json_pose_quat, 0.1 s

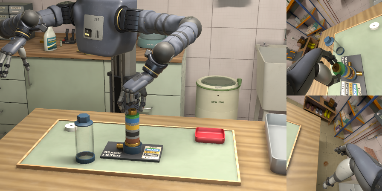R 593 8 241, 0 0 -100, 100 0 0, 96, tips 15 -12 123, 21 106 124, 4 106 125, -13 107 122, -28 104 102. L 526 543 179, -1 0 -100, -81 58 0, 38, tips 15 -20 124, 24 -73 125, 6 -73 125, -10 -40 66, -22 -39 59. Base. Camera 1605 1353 693, -77 -55 -33, -58 81 0
{"right": {"position": [0.593, 0.008, 0.241], "rotation": [0.000, 0.707, 0.707, 0.000], "gripper": 0.096, "thumb": [0.015, -0.012, 0.123], "index": [0.021, 0.106, 0.124], "middle": [0.004, 0.106, 0.125], "ring": [-0.013, 0.107, 0.122], "little": [-0.028, 0.104, 0.102]}, "left": {"position": [0.526, 0.543, 0.179], "rotation": [0.003, 0.457, -0.889, -0.001], "gripper": 0.038, "thumb": [0.015, -0.020, 0.124], "index": [0.024, -0.073, 0.125], "middle": [0.006, -0.073, 0.125], "ring": [-0.010, -0.040, 0.066], "little": [-0.022, -0.039, 0.059]}, "base": [0.000, 0.000, 0.000]}

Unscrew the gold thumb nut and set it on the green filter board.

{"right": {"position": [0.593, 0.007, 0.241]}, "left": {"position": [0.528, 0.541, 0.179], "rotation": [0.003, 0.246, -0.969, -0.002], "gripper": 0.039, "thumb": [0.014, -0.020, 0.125], "index": [0.024, -0.074, 0.125], "middle": [0.006, -0.074, 0.125], "little": [-0.021, -0.039, 0.059]}}
